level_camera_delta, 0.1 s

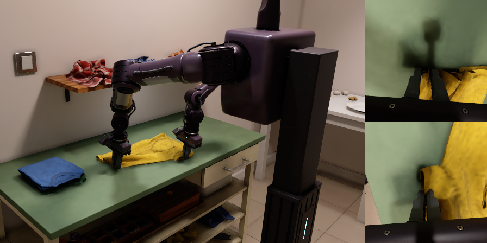R 42 698 1521, -13 98 11, -72 -17 67, 3. L -250 697 1409, -11 99 11, -72 -16 67, 16. Base. Camera 1492, 1 33 94, 100 -4 0

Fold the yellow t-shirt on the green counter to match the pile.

R500503501500500499499 L497502502501500501497 B500500500
